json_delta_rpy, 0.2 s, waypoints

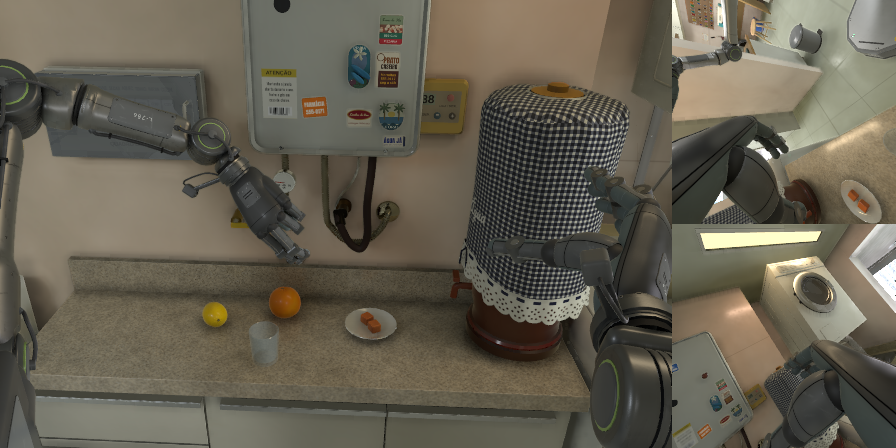R 711 -59 605, -2 99 -15, 91 8 40, 114, tips 18 -13 147, 25 124 148, 5 125 149, -15 125 145, -33 123 122. L 584 467 334, 68 18 -71, 0 97 24, 76, tips 18 -9 148, 28 -102 149, 8 -103 149, -12 -48 78, -26 -47 71. Camera 305 -470 854, 33 83 -44, 93 -36 1

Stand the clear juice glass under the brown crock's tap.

{"right": {"position": {"x": -0.2, "y": 0.3, "z": 0.1}, "rotation": {"roll": 0.1, "pitch": -0.1, "yaw": 0.0}}, "left": {"position": {"x": 15.3, "y": 1.3, "z": -26.4}, "rotation": {"roll": -9.2, "pitch": -2.9, "yaw": 9.3}, "thumb": {"thumb_x": 0.1, "thumb_y": 0.3, "thumb_z": 0.0}, "index": {"index_x": 0.0, "index_y": 0.1, "index_z": 0.0}, "middle": {"middle_x": 0.0, "middle_y": 0.3, "middle_z": 0.7}, "ring": {"ring_x": -0.1, "ring_y": -0.4, "ring_z": 0.1}, "little": {"little_x": 0.3, "little_y": 0.0, "little_z": 0.0}}}
